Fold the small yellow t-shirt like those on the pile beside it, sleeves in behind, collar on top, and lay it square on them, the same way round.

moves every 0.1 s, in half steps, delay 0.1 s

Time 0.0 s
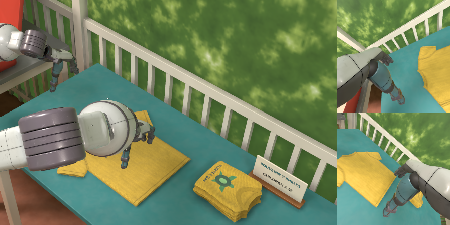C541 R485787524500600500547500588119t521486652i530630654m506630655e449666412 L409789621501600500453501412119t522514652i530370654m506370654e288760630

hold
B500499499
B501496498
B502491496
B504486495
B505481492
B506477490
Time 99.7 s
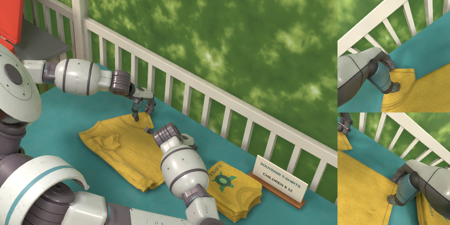C541 R530844568500600500568500573052t522522653i530594655m506594655e544792437 L489844635500600500431500428052t522478653i530406654m506405654e356774610

R502506502 L494508501
R504506503 L493510503
R504508503 L493510503
R504508503 L493508503
R502506502 L494508501
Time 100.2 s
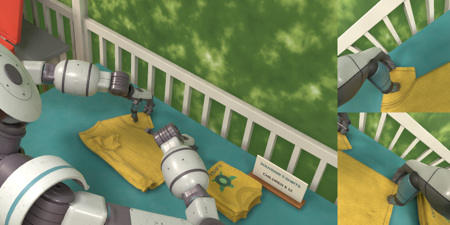C541 R530846569500600500568500573052t522522653i530594655m506594655e543793438 L488846635500600500432500427052t522478653i530406654m506405654e355775610

hold
hold
hold
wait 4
R500502500
L500502500
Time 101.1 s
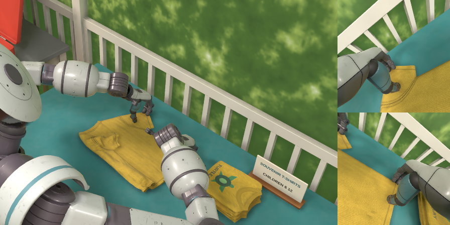C541 R530846569500600500568500573052t522522653i530594655m506594655e543793438 L487847636500600500432500427052t522478653i530406654m506405654e354775610

R500504500 L500504500
R500504500 L500504500
R500506500 L500504500
R500506500 L500504500
Rt500503500i500497500m500498500 Lt500498500i500502500m500502500
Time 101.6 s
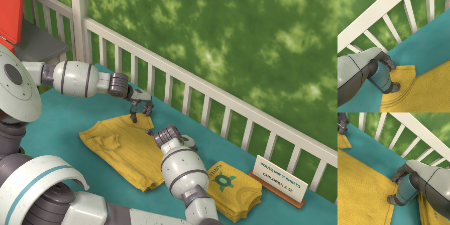C541 R530847569500600500568500573052t522522653i530594655m506594654e543794438 L487847636500600500432500427052t522478653i530406654m506406654e354776610

R498506498t500505500m500499500 L498504498t500496500m500501500
R496506497t500511498i500494499m500497499 L497506495t500489499i500507499m500504499
R497506495t501519496i500489498m500494498 L495504495t501481496i499512498m500507498
R497504495t502525494i500485497m500491498 L494504497t502476494i499516497m500509498
R497504495t502519495i500488497m500492498 L496504497t502481496i500513498m500508499
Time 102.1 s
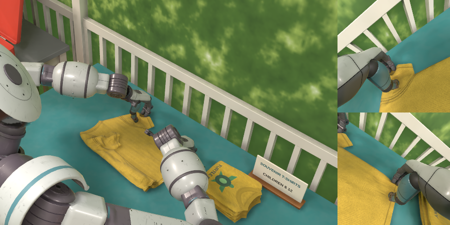C541 R530848568500600500568500573029t522537651i530584653m506589653e543794438 L487847635500600500432500427029t522463651i530415653m506412653e354776609

R495502495t501513497i500491498m500493499 L497504495t501488497i500510498m500507499
R495502495t500505499i500494499m500494500 L495502495t500494499i500506499m500506500
R495502495t500504500 L495502495i500504500m500505500
R495504495i500496500m500496500 L495502495t499500501
Rm500497500 L495504495m500503500
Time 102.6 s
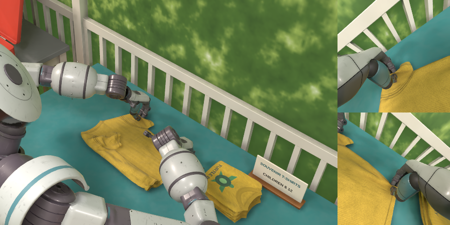C541 R528848567500600500568500573003t523552648i530573652m506578652e543794436 L486848633500600500432500427003t523448648i530428652m506422652e352776609

R497506495t500502500i500495499m500497500 L494504497t499500501i500502500
R495506495t500505499i500494499m500496500 L496504497t500496499i500504499m500503500
R495504495 L494506497t500496499m500503500
R497504495498500500500t500509497i499491498m500496500 L495506495t501492497i500507498m500504499
R497506495t500510496i499490497m500496499 L495504495t501490497i500509498m500504500
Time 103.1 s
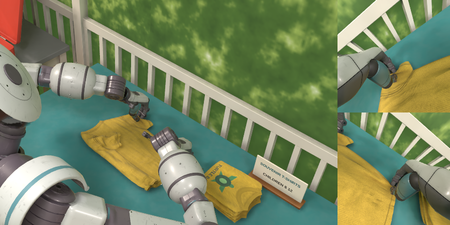C541 R528848566500600501568500573000t523552649i530572652m506573652e543795436 L485848632500600501432501427000t523448649i530428652m506426652e351777609

R495506495t501512496i499489497 L495504495t501489496m500504499
R495504495m500497499 L495506495t501488496i500510497
Rt501513495i500488496m500497499 Lt501487495i499512496m500503499
R498506498t501514495m501496499 L498506498m500503500
Ri500487496
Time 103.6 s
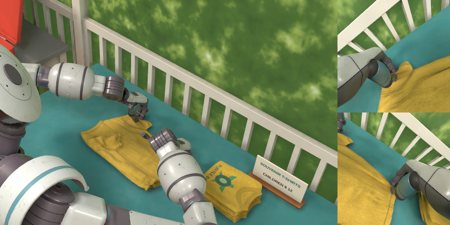C541 R527848565500600500569500573000t523553649i529572653m506570652e543795435 L484848631501600501432501427000t523447649i530428653m506431651e350777609

R498504500 L498504500t502487495i500513496
Rt501514494i500486495m500496499 Lt502486495m500502499
Rt501515494 Lm500503499
Rm500496499 Lt502485494i500514495
Ri499486495
R500504502t501516494m500496499 Lm501503499
Lt501484494
Ri499485495
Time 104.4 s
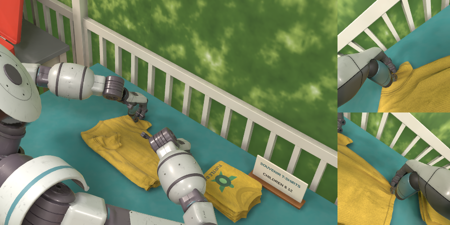C541 R526847565500600500568500573000t523553650i529571654m506569653e543795435 L483847631500600500432501427000t523447650i531429654m506433652e350777609

Rm500495498
Rt501517493 Li499515495
R500506502500500500500i500484494m500495498 L502504500500500500500
R500504502502500498500 L498496498502500498500
R500502500503500496500 L497490493t501483493m500504499
R500500500503500496500t502518493 L496482491505500497500
R498498500505500497500m501495498 L494478491505500495500i499515494
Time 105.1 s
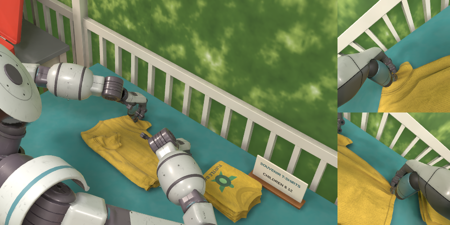C541 R527847565502600501569498573000t523552651i530570654m506568653e543795434 L483846630501600502432502427000t523447651i531429654m506433652e349777609

R498498500507500495500 L490478490505500495500
R498496500507500495500 L490478488505500497500
R498496500505500495500 L490476486505500497500
R498496500505500495500t502518493 L488478486505500495500
R498496500507500493500 L486478485507500495500
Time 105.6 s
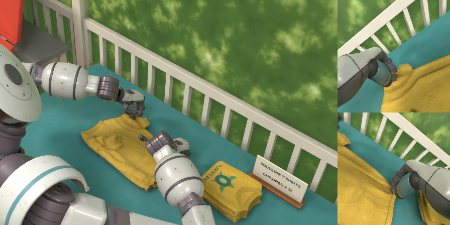C541 R526846565505600506568492573000t523553651i530570654m506568653e543796433 L481840627505600507432509427000t523447651i531430654m506433652e344776609

R498496500507500493500m500494498 L485478485507500493500
R498494500510500492500 L485478481510500492500
R496496499512500490500t502519492 L482480478510500492500e470494498
R494496497512500488500i499483493 L480478476512500490500
R494496497512500488500 L478474476512500488500
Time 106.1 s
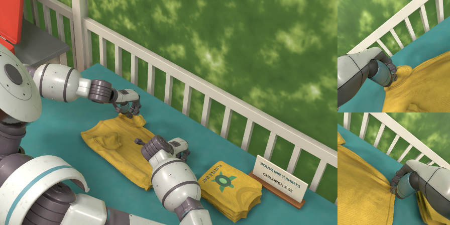C541 R526845565513598515567481571000t523553651i530570654m506568653e542797430 L477834623512598515433519428000t523447650i531429654m506433652e338775608

R494494497514500488500 L476480475514500488500m500504498
R493498497514500488500e495508483 L476482475514500488500
R493500495514500488500 L476488475514500488500
R495498495514500488500 L478494476514502488500
R495500495514500488500 L480504476514500488500
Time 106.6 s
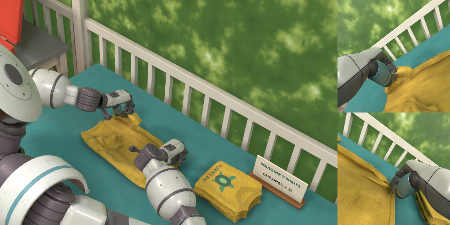C541 R525844565522594527565465568000t523553651i531570654m506568654e541800426 L471829617523594527436535432000t523447650i531429654m506433652e329776606

R495502495515500486500 L480508478514500488500
R495502493515500486500 L482514478514500488500
R494502491514500488500 L481518480514500488500
R493502493514500488500 L481522480512500488500
R493504493512500488500e492512486 L481522480512500488500e480518486
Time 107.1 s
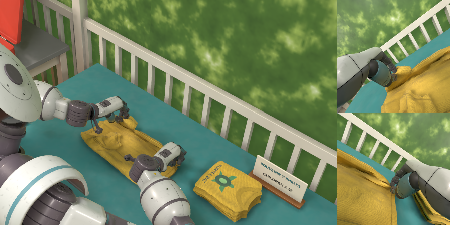C541 R524843564533586539560449562000t522553651i531570654m506568654e537805420 L466832612533586539440551438000t523447650i531429654m506433652e321783602

R493502493512500488500e492510488 L483520483512500488500
R493502493512500490500e492510486 L485518483512500490500
R493504493510500492500 L485520483510500492500i498516494
R495502493510500492500 L485518483509500494500
R495504493507500493500 L485516483509500494500t502483493
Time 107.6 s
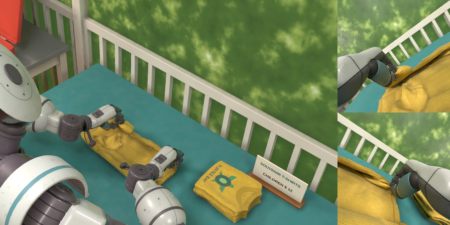C541 R523843562539579546555439557000t522553651i531570654m506568654e536807417 L463836608539579546445561443000t522447650i530429654m506433652e317786599

R493504493507500493500 L487516483507500493500
R495504495507500493500 L486516485507500493500
R495504493507500495500 L488516488507500495500
R495504495507500495500 L488514488507500495500
R495504495505500495500 L490514488505500495500
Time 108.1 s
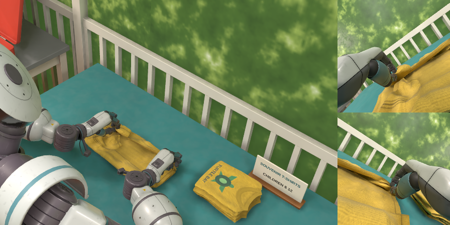C541 R522844561543574551552433553000t522553651i531570654m506568654e534810415 L460839604543574552448567447000t522447650i529429654m506433652e314791596

R495504495505500495500 L490512490505500495500
R497504495505500497500 L493510493
L497506495502500498500
hold
hold
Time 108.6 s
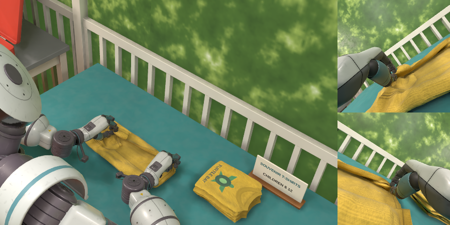C541 R521845560545571554550430551000t522553651i531570654m506568654e533811413 L458842602545571554450570449000t522447650i529429654m506433652e313793594

hold
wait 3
R496496497 L498500500
R495494493 L496500497
R494494491500502498500 L496500497498500502500
R492494488e503496496 L497498495
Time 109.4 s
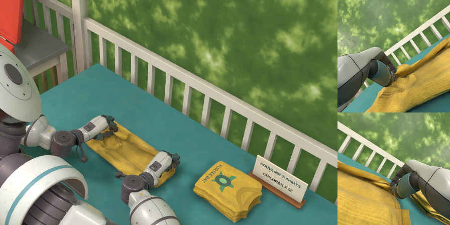C541 R520844559546571554550429550000t522553651i531570654m506568654e533811413 L458842602545571553450570449000t522447650i529429654m506433652e313793594

R490494488 L496498497498500502500
R490494488 L495498495498500502500
R490498488498500502500 L495498495498500502500
R490498488495500503500 L497498495498500502500
R492500490495500503500 L496500497
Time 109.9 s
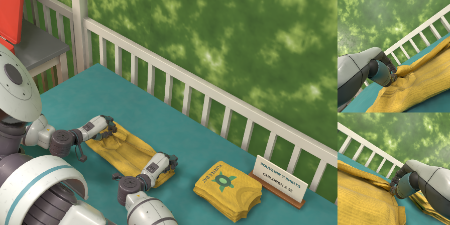C541 R518843556546571553550430551000t522553651i531570654m506568654e533811412 L457841601544573552449568448000t522447650i529429654m506433652e312792594

R492502490497500504500 L496500497498500502500
R493500493497500504500 L496498497
R493500493 L498498498e501492504
R494500497498500502500 L498498498500500502500
hold
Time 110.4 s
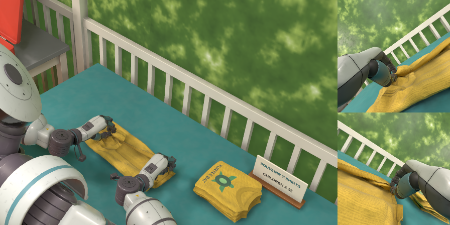C541 R516843554544574551552433553000t522553651i531570654m506568654e533810410 L456841600544574551448567447000t522447650i529429654m506433652e311791594

R500500500
hold
hold
hold
L500500498
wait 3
R500498500500498502500t502516493i498486494m500495497 L500500500498500500500t502485494i500514494m500503498
R500498500497498504500t500507498i499492497m500499499 L500498500498500502500t501495498i500508497m500499500
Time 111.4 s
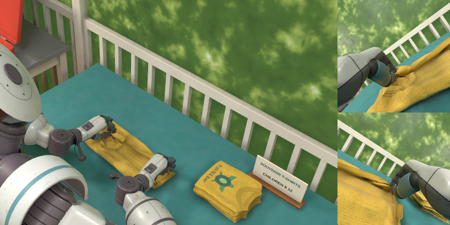C541 R516843554544574551552433553000t522553651i531570654m506568654e533810410 L456841600543574551448567447000t522447650i529429654m506433652e312791595

R502496500t499493502i499502500m500506501 L498496500495500503500t500509502i500498500m500493502
R502496500495500503500t500491502m500504501 L498496500495500505500t499510503m500494502
R502496500490500508500t500487502i500506501m500507501 L500496500490500508500t500514503i500494501m500492502
R500496502483500513500t500490501i500507501m500506501e515482515 L502496500486500512500t500506502i500497501m500498501
R498496498481500517500t500495500i500505500m500504500 L497494495481500515500t500505500i500495500m500496500
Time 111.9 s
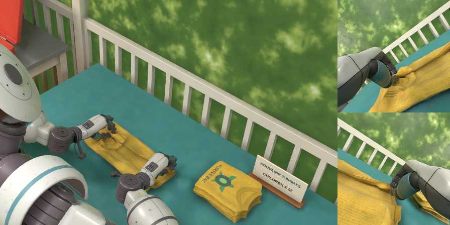C541 R516843554541578548554437556009t522544653i529573654m506573654e534809411 L455841599540578548446562444010t521457653i530427655m506426654e312789596

R495496495481500517500t500501500i500500499m500499500 L492496488481500517500t500500499i500499500m500499500
R494496491481500517500t500500499i500501500m500501500 L486496485481500517500t500503500i500497500m500497500
R492496490481500517500t500499500i500501500m500501500 L486496485481500517500i500498500
R493496493481500517500e515480515 L486496487481500517500e504472513
R493498493481500515500e515480517 L488496488481500517500t500501500e506472513
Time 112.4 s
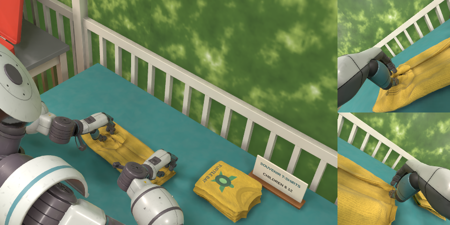C541 R514842552529590534562456565018t521539653i530577654m506577655e537804414 L453840596529590534438545435019t521462653i530422655m506422655e312784598

R495496493481500515500e513480517 L488498488481500517500t500501500i500499500m500499500e506476511
R493496493481500517500 L488498486481502517500e506480509
R493496493481500517500 L488496486481502517500e508480510
R493498493481500517500 L488496486481500517500t500501500m500499500e508482510
R493496493481500517500 L490496486481500517500e513484508
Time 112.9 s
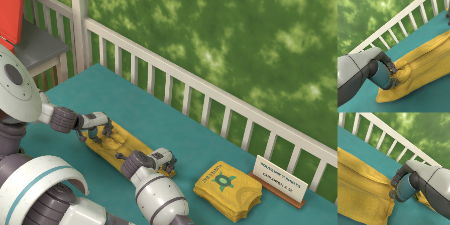C541 R511842549516597518566476571020t521538653i530578654m506578655e540800418 L449840592516597518433524430022t521463653i530421655m506421655e313779601

R493498493481500517500 L490498486481500517500i500499500e508484510
R493498493481500517500 L488498488481500517500e511484508
R493496493483498515500t500498500i500502500m500502500 L488496488483500515500t500501500m500499500e509484508
R501488492488490510500m500503500 L497488485490508510500t500502500i500498500m500498500
R510478492495480503500m500501500 L503478484495516505500t500501500i500499500m500499500
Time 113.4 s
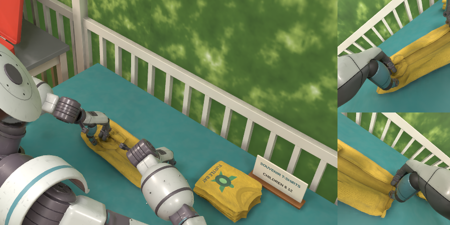C541 R509841546501600501567499574021t521537653i530579654m506579655e543795422 L446839588501600501431501428024t521464653i530420655m506419655e316774603

R516470493500474500500t500497500i500503500m500503500 L505470483500522500500t500503500i500497500m500497500
R514470490500472500500t500499500i500501500m500501500 L505468483500522500500t500501500i500499500m500499500
R514470492500472500500t500496500i500504500m500504500 L506472481500522500500t500503500i500497500m500497500
R516472493500472500500t500499500i500501500m500501500 L507470483498522500500t501501500i500499500m500499500
R516474493500474502500t500496500i500504500m500504500 L507470485498522500500t501504500i500497500m500496500
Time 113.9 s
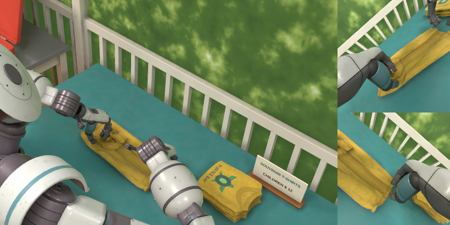C541 R512834544501600500549499587029t521533653i530582654m506583655e546787414 L447832583500600501419500442031t521467653i530416655m506416655e315770604

R516472491500474502500t500499500i500501500m500501500 L507470485500520500500t500501500i500499500m500499500
R514470490500472502500t500496500i500504500m500504500 L507472483500520500500t500504500i500497500m500497500
R514472492502474500500t500496500i500504500m500504500 L505474485498520500500i500497500
R509482496502484500500 L504482491498514500500m500498500
hold
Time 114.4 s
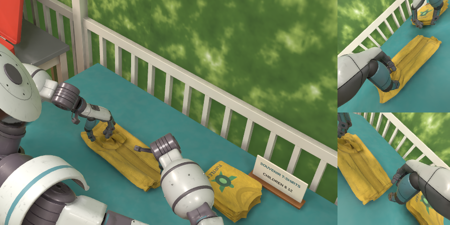C541 R516827542501600501527499596038t521529653i530587654m506588655e548780408 L449825579500600500410500457038t521472653i530412655m506413655e314766604

hold
hold
hold
R500500502500496500500t501499500i500501500m500501500 L508502514500496502500e511494506
R502500502500492500500t501498500e504490503 L517504530497492504500
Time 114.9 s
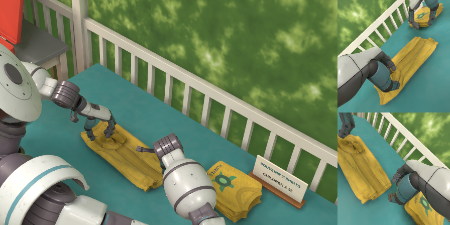C541 R516827542500600501526499596040t521528653i530588654m506588655e548780408 L449824579500600500409500458039t521472653i530412655m506412655e314766604

R503500505498488500500i500501500 L524508543495488505500
R505500507500488500500 L528508548495484505500
R505502507500488502500 L530510548495484507500
R503502505500486502500 L530512548495484507500
R503500505500486500500 L528514546495482507500
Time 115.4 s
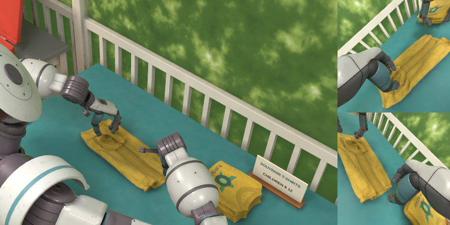C541 R516827543500600500517500598043t522526653i530589654m506589655e549778408 L454826589496600496414494449040t521472653i530412655m506412655e321767607

R503502507500486500500 L524516543495480507500
R503502507500484500500 L523516539497480507500
R502502509500482500500 L522518537497482507500e537502507
R503502507500482500500 L517518530495484507500
R504500509500484502500 L512518525497486507500
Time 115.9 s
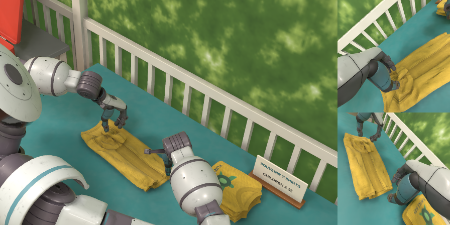C541 R517827545500600500503500600043t522526653i530589654m506589655e549777409 L460830599491599489424486436040t521472653i530412655m506412655e331769609

R502502509500482502500 L509522518497490506500
R502500509500482500500 L509522516500492502500
R502502509500482500500 L506522513500494502500
R500502508500480500500 L504522509500496502500
R503504507500480500500 L503520505500496502500
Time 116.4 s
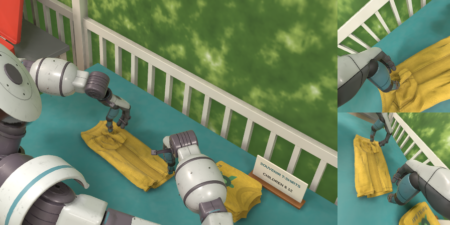C541 R518828547500600500488500599043t522526653i530589654m506589655e549776411 L463836604488598485431481430040t521472653i530412655m506412655e336771609

R503504507500480500500 L502518500500498502500
R502504509500480500500 L494510491
R500504508500480500500 L485504483
R500504508500480502500 L478500478
R500504508500480502500 L478500476498502500500
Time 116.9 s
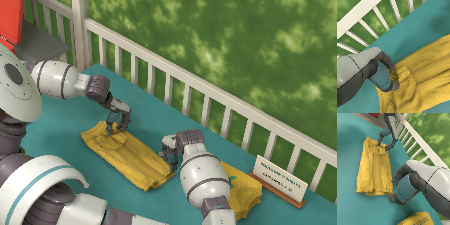C541 R518829549500600500468500595043t522526653i530589654m506589655e550777415 L461839602487598485433480429040t521472653i530412655m506412655e335773609

R500504510500480500500 L478500474e480494498
R500504508500480500500 L478502474498504500500e482492499
R500506508500480500500 L478500476
R500506508500480500500e502498521 L478500476500502500500
R500504510500480500500 L480500476500502500500
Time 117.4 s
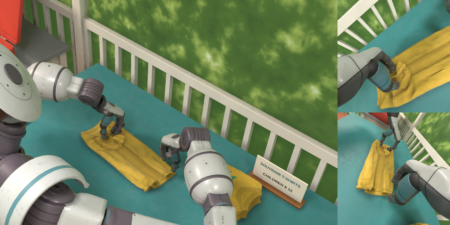C541 R518830551500600500453500588043t522526653i530589654m506589655e550778418 L456839597487598484431479431040t521472653i530412655m506412655e331772608

R500504508500482500500 L478502476
R499508508498484500500 L478502476498502500500
R499506508498488500500 L478500476
R496506509500488500500 L480498476500502500500
R497508507500490500500 L478500476500502500500
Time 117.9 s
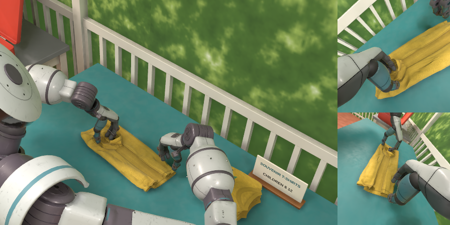C541 R518831553500600500440500580043t522526653i530589654m506589655e550778424 L451839590487598484430480432040t521472653i530412655m506412655e326772607

R497510507500490500500 L478500474
R494510509500490500500 L478500474498502500500
R494510509500490500500 L480500474498504500500
R494512509500490500500 L480498476500504500500t500501500m500499500
R495512507500492500500 L486488475503510496500t500502500i500499500m500498500e484486499
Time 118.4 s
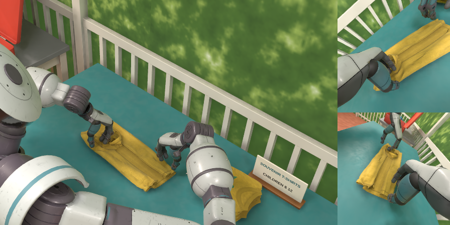C541 R517833556500600500433500574043t522526653i530589654m506589655e549780428 L446839584487598484428480433040t521472653i530412655m506412655e322772606

R493510507500492500500 L495474473503520493500
R495508507500492500500 L510462469504528491500i500499500
R495508507500492500500 L523456466502532490500
R495510507500494500500 L539452465502536490500
R497508506500494500500 L547456466502536490500
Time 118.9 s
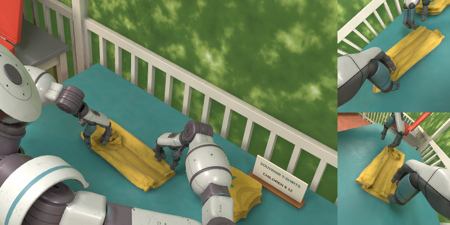C541 R515836558500600500427500569043t522526653i530589654m506589655e548782432 L447831575491599490415487450043t521474653i530411655m506410655e320768606

R497506504 L535472476501524494500
hold
hold
hold
hold
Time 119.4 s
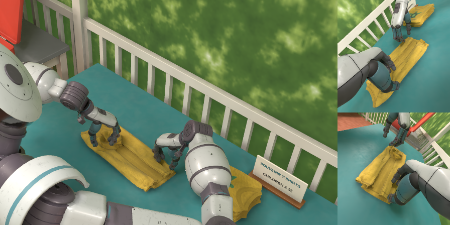C541 R515837558500600500426500567043t522526653i530589654m506589655e548783433 L453826572493599492408490462043t521474653i530411655m506410655e323768607

hold
Rt500499500i500501500m500501500 L512500490500506498500i500499500
R502502500 L524500482500514498500
L533500476500518498500e535502509
R500504500 L535500474500520498500
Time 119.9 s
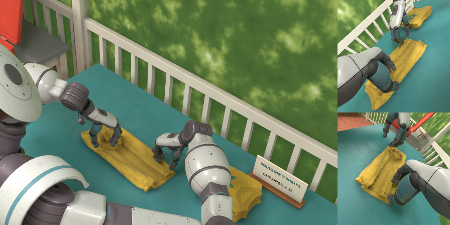C541 R515837558500600500426500567044t521526653i530590654m506590655e548783433 L456826569493599492406491468043t521474653i530410655m506410655e328769608

L536500470503524496500
R500504500 L536502468501526496500
R500504500 L538502469500526498500
R500504500500502500500 L540504469500526498500
R500504500 L542504469501528496500e546502506
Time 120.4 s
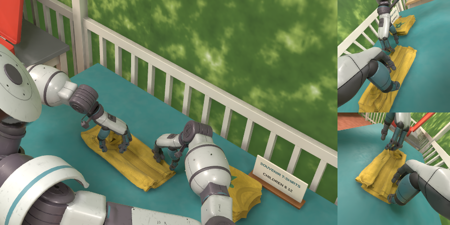C541 R515838558500600500426500567044t521526653i530590654m506590655e548783433 L464827563494600495401493486043t521474653i530410655m506410655e336770609

R500504500 L540504469501530496500
R500504500 L540504469501530496500
R500504500 L540506469501532496500
R500504500 L540506473501532496500
R500504500500502500500 L538506472501532496500
